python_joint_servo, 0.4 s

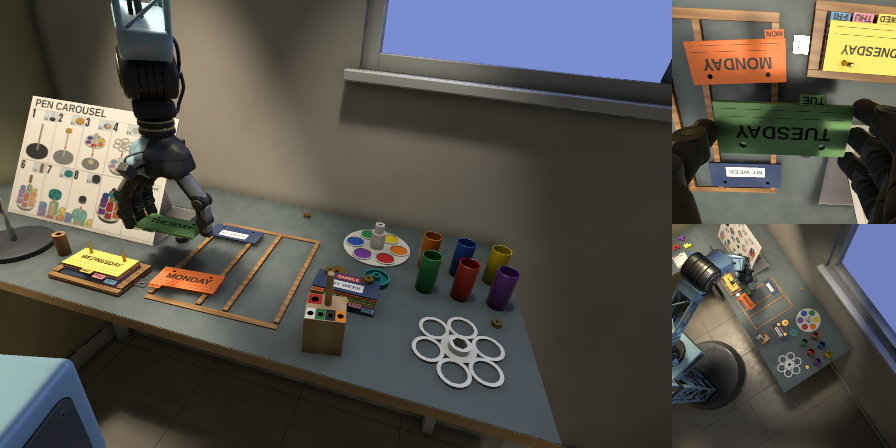R joints 10 43 21 111 -28 31 -47, 673 72 909, 1 1 -100, 22 97 1, 126, tips 0 -76 176, 30 73 178, 0 73 178, -30 70 178. Torso joints 580. Camera 55 -239 1268, 88 -4 -48, 1 -100 9
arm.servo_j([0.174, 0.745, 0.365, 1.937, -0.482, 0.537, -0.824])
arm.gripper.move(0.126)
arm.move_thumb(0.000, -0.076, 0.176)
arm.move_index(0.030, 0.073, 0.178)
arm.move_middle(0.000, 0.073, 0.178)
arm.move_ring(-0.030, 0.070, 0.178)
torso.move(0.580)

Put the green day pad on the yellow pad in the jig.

arm.servo_j([0.018, 0.765, 0.349, 1.897, -0.468, 0.542, -0.692])
arm.gripper.move(0.111)
arm.move_thumb(0.000, -0.069, 0.178)
arm.move_index(0.030, 0.067, 0.179)
arm.move_middle(0.000, 0.069, 0.179)
arm.move_ring(-0.030, 0.067, 0.179)
